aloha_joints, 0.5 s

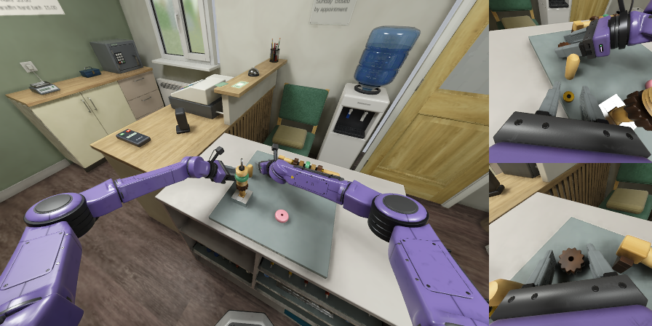R joints 82 22 77 69 25 35 58, 746 -51 40, 80 27 -54, 32 -95 0, 61. L joints 81 44 84 87 105 31 -42, 638 72 65, 42 -70 -57, -86 -51 0, 39. Torso joints 745. Base. Camera 134 6 607, 73 5 -68, 6 -100 0
[1.409, 0.762, 1.470, 1.517, 1.824, 0.534, -0.740, 0.41, 1.434, 0.377, 1.339, 1.204, 0.437, 0.618, 1.020, 0.65, 0.745, 0.000, 0.000, 0.000]

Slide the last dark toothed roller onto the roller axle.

[1.409, 0.762, 1.471, 1.516, 1.825, 0.535, -0.741, 0.41, 1.426, 0.370, 1.340, 1.192, 0.426, 0.617, 1.029, 0.06, 0.745, 0.000, 0.000, 0.000]
